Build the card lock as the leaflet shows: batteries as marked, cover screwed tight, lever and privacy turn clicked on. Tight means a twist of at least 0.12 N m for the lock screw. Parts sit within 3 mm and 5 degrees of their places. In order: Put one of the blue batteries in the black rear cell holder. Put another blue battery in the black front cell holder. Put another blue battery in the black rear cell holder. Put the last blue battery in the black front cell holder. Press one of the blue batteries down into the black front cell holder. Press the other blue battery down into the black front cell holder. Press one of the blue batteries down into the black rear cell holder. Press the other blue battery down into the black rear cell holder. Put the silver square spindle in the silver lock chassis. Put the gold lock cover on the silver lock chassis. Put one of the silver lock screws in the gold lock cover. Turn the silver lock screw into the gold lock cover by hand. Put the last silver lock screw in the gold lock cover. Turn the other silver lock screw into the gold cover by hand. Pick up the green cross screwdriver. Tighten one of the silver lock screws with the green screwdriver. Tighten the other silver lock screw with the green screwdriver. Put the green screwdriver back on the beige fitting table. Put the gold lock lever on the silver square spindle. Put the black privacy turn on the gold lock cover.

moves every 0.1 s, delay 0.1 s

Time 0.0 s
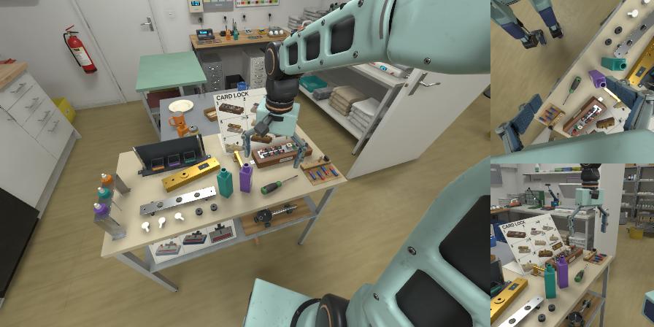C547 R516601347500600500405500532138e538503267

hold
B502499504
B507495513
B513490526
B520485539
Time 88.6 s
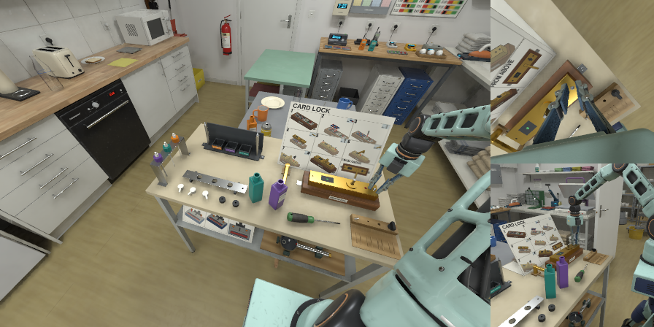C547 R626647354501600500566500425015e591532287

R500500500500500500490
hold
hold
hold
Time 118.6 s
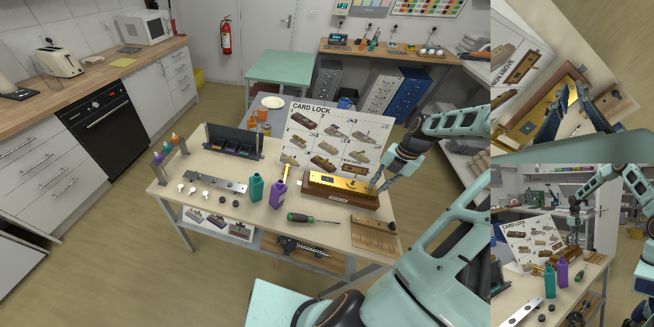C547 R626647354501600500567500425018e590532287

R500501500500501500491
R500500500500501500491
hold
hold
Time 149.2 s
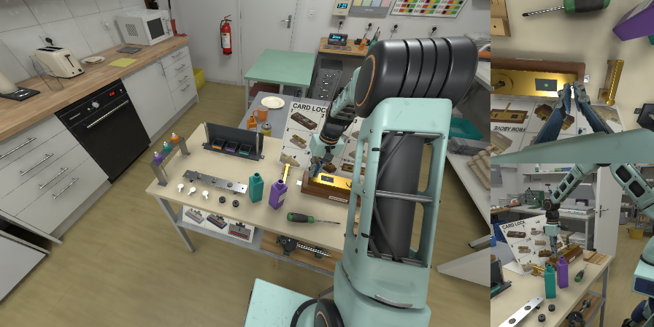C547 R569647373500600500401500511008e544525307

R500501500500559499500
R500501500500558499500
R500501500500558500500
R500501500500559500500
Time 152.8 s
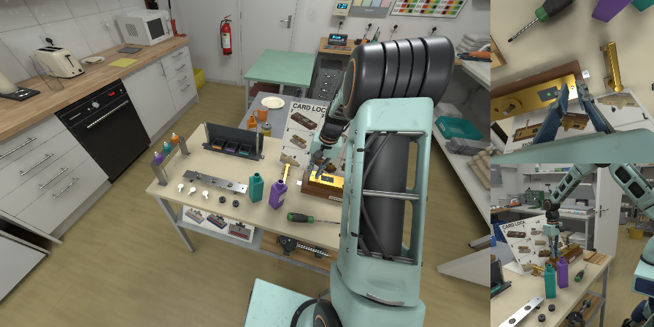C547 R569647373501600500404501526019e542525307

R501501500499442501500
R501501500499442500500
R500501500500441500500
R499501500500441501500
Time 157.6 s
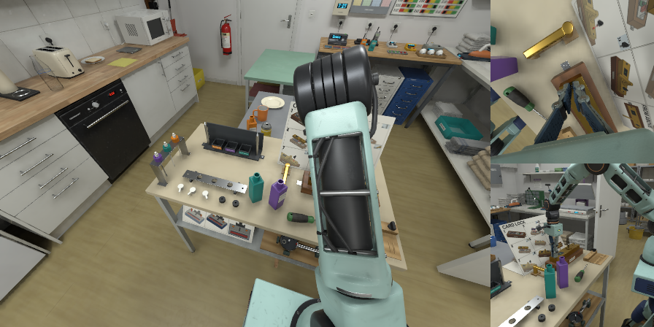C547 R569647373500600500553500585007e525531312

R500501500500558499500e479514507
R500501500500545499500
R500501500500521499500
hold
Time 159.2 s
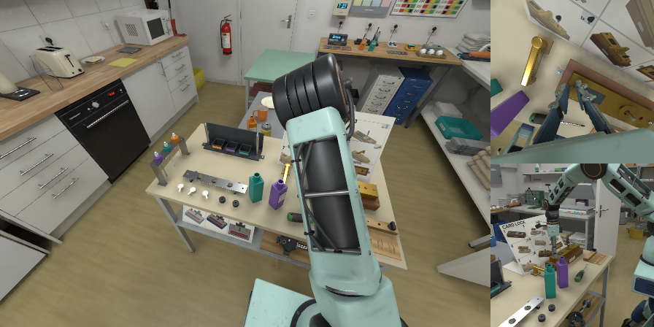C547 R569647373501600500592499540019e521533313

R498501501500441501500
R498501499500441500500
R499501500500441500500
R499501500499441501500
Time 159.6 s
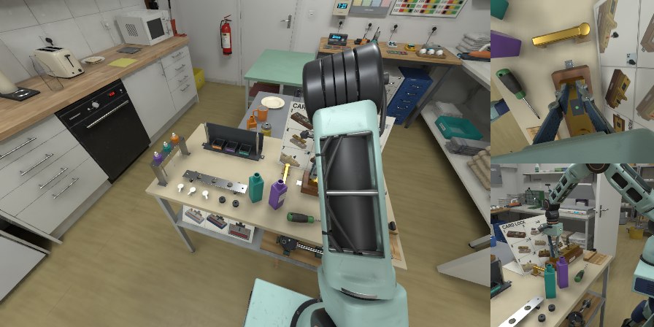C547 R569647373500600500527500596018e529529311

R500501500499441501500e516496497
R500501500500441501500
R499501499500442500500
R500501499500441500500
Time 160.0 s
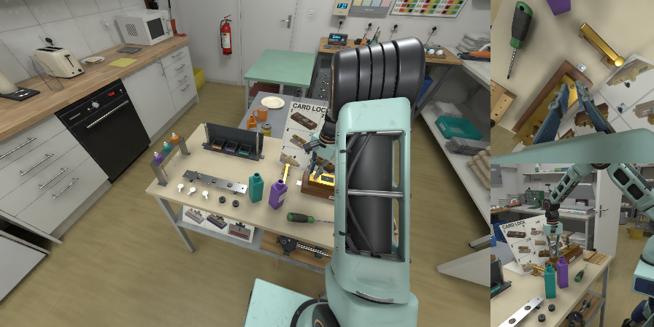C547 R569647373500600500441500581018e537527309

R500501500500441501500
R501500500499441501500
R500501501500441500500
R500501501500441500500
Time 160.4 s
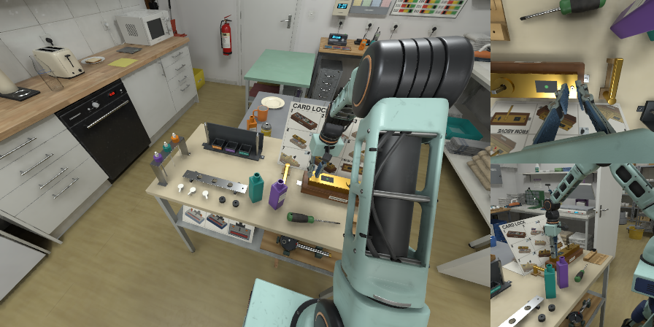C547 R569647373500600500400500493018e545525307

R499500500500441501500
R501500500500441501500
R500500500500442500500e513501497
R500500500500442500500
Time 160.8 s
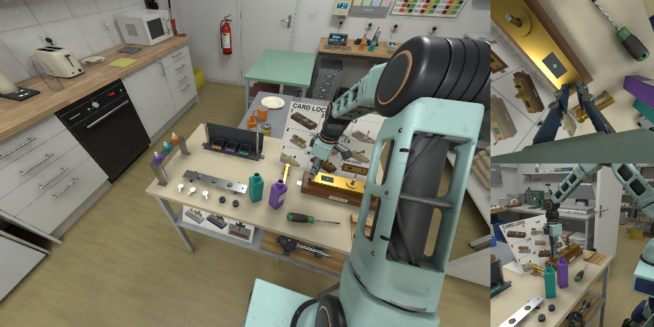C547 R569647373500600500435500424018e553525304

R500500500500442500500
R501500500500442500500
R500500500500443500500
R500500500500442501500
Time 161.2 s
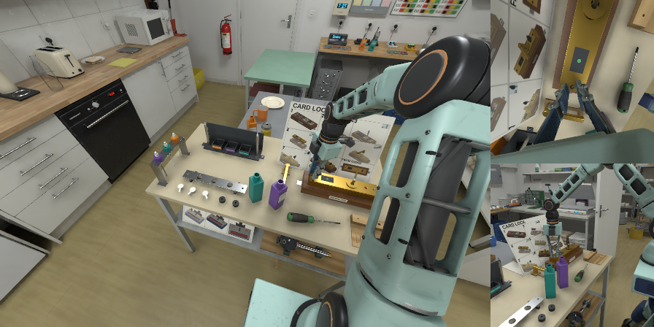C547 R569647373501600500529500404018e560525303

R500500500500442501500
R501500500500454500500
R500500500500479500500
R499500500500495500500
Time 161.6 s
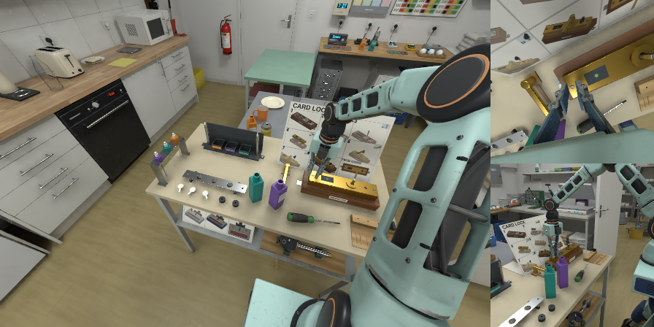C547 R569647373501600500590499456018e567527301

hold
hold
R500500500500501500481
hold
hold
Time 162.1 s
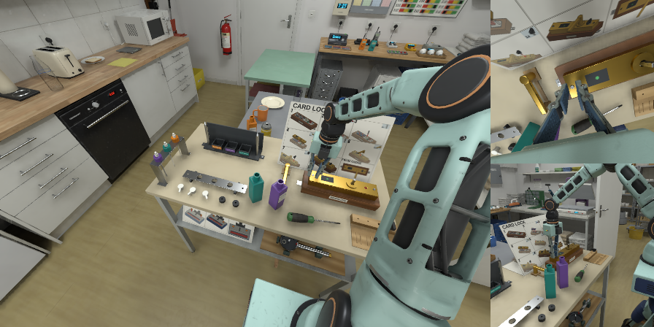C547 R569647373501600500592499460018e568527301

hold
R500500500
hold
R500500500500513500500
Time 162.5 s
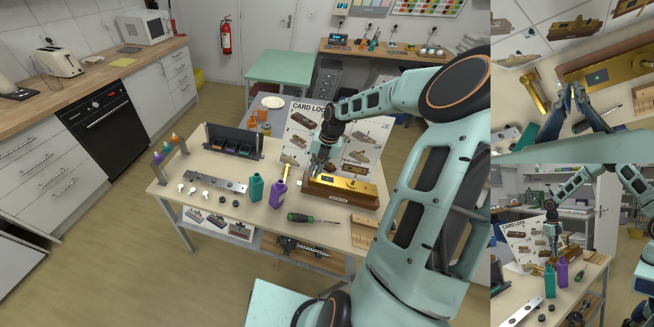C547 R569647373501600500591499459007e568527301

R500500500500537500500
R500501500500553500500
R500501500500558500500
R500501500500558500500e479496505
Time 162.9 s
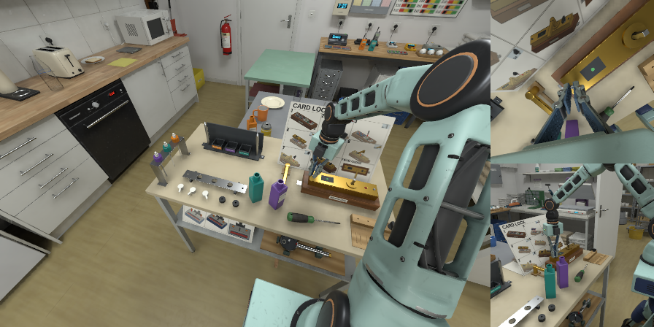C547 R569647373500600500562500422007e564526302

R500501500500559499500
R500501500499558499500
R500501500499559500500
R500501500500559500500
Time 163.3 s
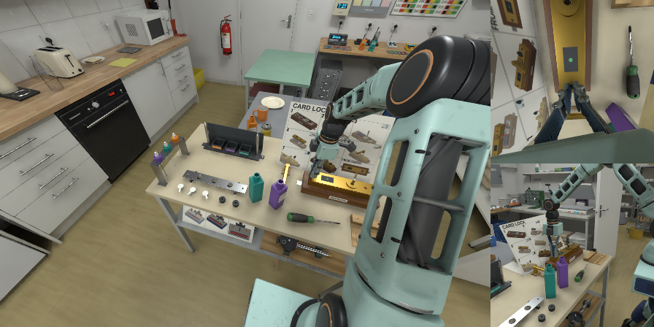C547 R569647373500600500489500401007e555525304

R500501500500558499500
R500501500500558499500
R500501500500559499500
R500501500500559500500
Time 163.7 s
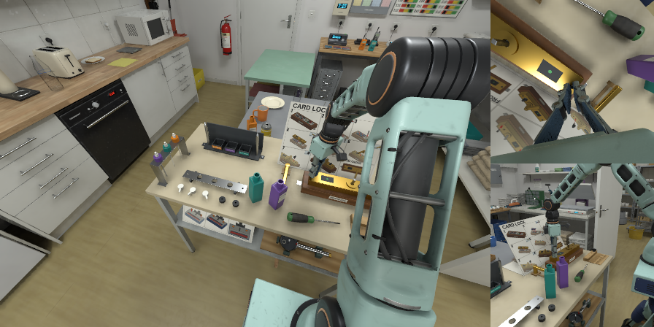C547 R569647373500600500410500456007e548525306

R500501500500559500500
R500501500499559499500
R500501500499559499500
R500501500500558499500e479505506
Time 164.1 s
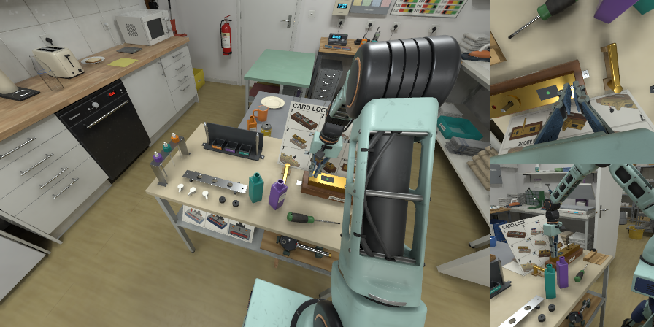C547 R569647373500600500410500544007e541526308

R500501500500558499500
R500501500500559499500
R500501500500559499500
R500501500500558499500
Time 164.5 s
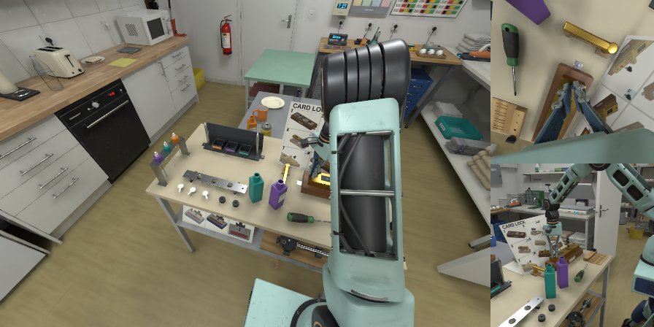C547 R569647373500600500467500594007e533528310

R500501500500558499500
R500501500500559499500
R500501500500558499500
R500501500500559499500e479513506
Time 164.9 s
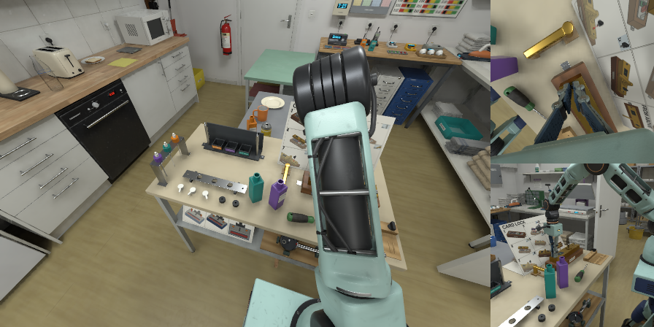C547 R569647373500600500553500585007e525531312

R500501500500559499500
R500501500500545499500
R500501500500522499500
hold
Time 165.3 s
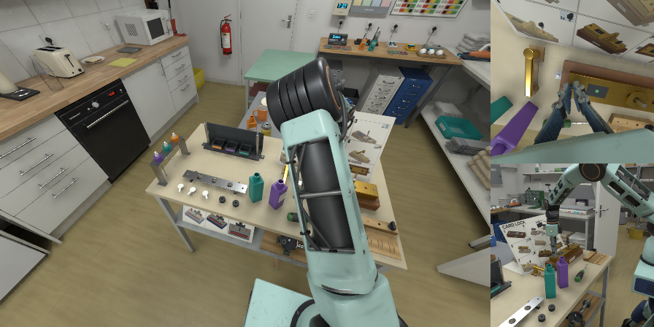C547 R569647373500600500600500508007e518536315

hold
R500501500500500500514
R500501500500500500511
hold
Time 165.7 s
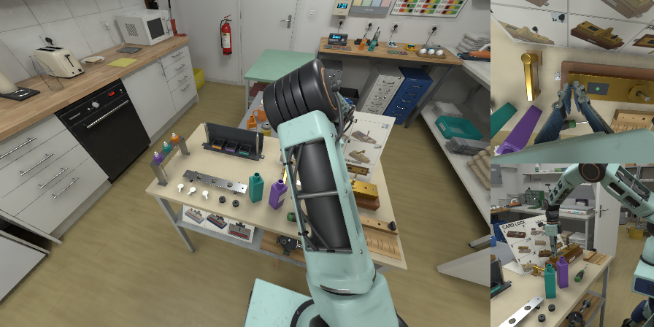C547 R569647373501600500600499504007e517536315

hold
R500501500500496500500
R500501500500475500500
R500501500500453500500
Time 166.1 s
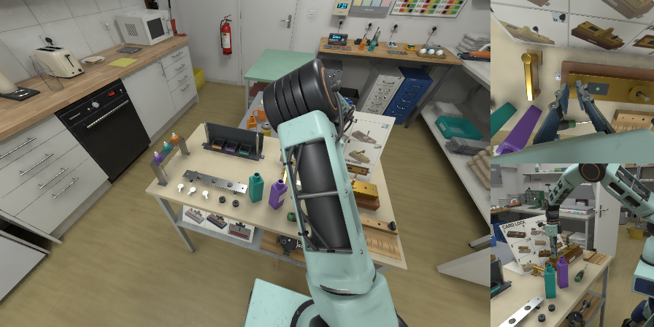C547 R569647373501600500600499506019e517536315

R501501499499443501500
R501501499499440501500
R499501500500441501500
R498501500500440501500e515492495
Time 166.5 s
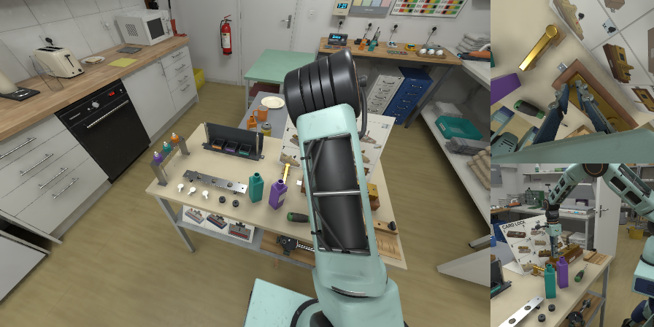C547 R569647373500600500566500575019e525531313

R499501500500441500500
R499501500500442500500
R499501500499441501500
R500501500499442501500
